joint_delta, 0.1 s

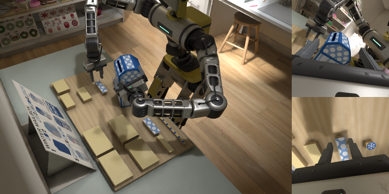R joints 112 30 -129 103 -75 60 153, 434 -143 68, 0 0 -100, -100 0 0, 42. L joints 62 57 -64 94 -18 76 -61, 398 126 256, -31 -95 -4, -86 27 43, 110. Torso joints 377. Base. Camera 854 924 1018, -41 -59 -70, -83 56 2

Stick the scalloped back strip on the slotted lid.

L478492512490510508447500 B500500500
